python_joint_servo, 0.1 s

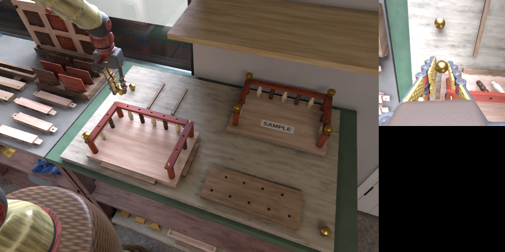R joints 4 25 30 83 0 41 3, 647 -45 918, 1 0 -100, -14 -99 0, 24. Torso joints 252. Camera -93 -439 1623, 62 11 -77, 11 -99 -5
arm.servo_j([0.075, 0.439, 0.522, 1.449, 0.005, 0.715, 0.060])
arm.gripper.move(0.024)
torso.move(0.252)

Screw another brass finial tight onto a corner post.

arm.servo_j([0.080, 0.380, 0.530, 1.502, 0.003, 0.720, -0.110])
arm.gripper.move(0.014)
